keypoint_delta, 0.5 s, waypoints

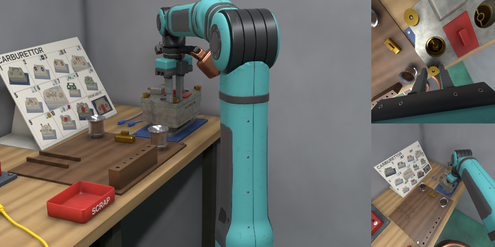R -34 414 1591, 0 100 0, 69 0 72, 30. Camera 539, 0 30 95, 100 0 0

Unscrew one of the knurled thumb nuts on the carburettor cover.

R500500500539500517461501484
